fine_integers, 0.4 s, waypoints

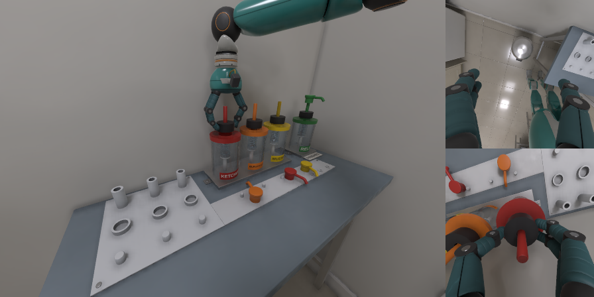R 479 -380 183, -2 1 -100, 44 90 0, 44, tips 0 -30 144, 12 32 146, -12 31 146. L 490 289 369, 0 0 -100, 0 -100 0, 126, tips 0 75 145, 12 -74 147, -12 -74 147. Base. Head -45 24. Camera 174 -65 296, 65 -64 -41, -70 -71 0
47857,-38031,18278,-7082,-30423,-72,4406,0,-2975,14447,1152,3162,14639,-1152,3121,14604,48983,28916,36933,-31404,-2,-1,12610,0,7515,14544,1151,-7405,14655,-1152,-7405,14655,0,0,0,-7791,4177

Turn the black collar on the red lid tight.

47773,-37848,18359,-19720,-24160,83,2953,0,688,12746,1152,70,13604,-1151,-41,13524,48975,28955,36921,-31405,-3,0,12610,0,7515,14544,1152,-7405,14655,-1151,-7405,14655,-4,-2,1,-7772,4186
